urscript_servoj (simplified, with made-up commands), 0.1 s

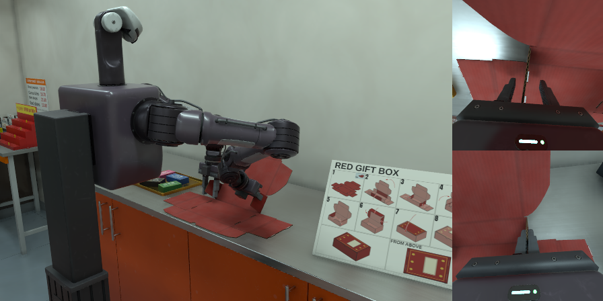R joints 79 41 -109 109 -30 -59 131, 562 -112 73, 76 1 -64, 1 -100 -1, 2. L joints 93 15 -120 66 -70 22 142, 536 125 40, -17 0 -99, 1 -100 0, 50. Torso joints 840. Base. Camera -594 -1089 620, 69 68 -24, 70 -72 -2
right: servoj([1.3715, 0.7147, -1.9032, 1.9090, -0.5279, -1.0250, 2.2926])
right: rq_move(250)
left: servoj([1.6261, 0.2611, -2.0993, 1.1536, -1.2155, 0.3844, 2.4823])
left: rq_move(139)
set_torso([0.840])
set_base([0.000, 0.000, 0.0000])

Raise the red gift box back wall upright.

right: servoj([1.4546, 0.6768, -2.1645, 1.9405, -0.1365, -1.1310, 2.1434])
right: rq_move(255)
left: servoj([1.6251, 0.2579, -2.1008, 1.1477, -1.2159, 0.3869, 2.4799])
set_base([0.000, 0.000, 0.0001])
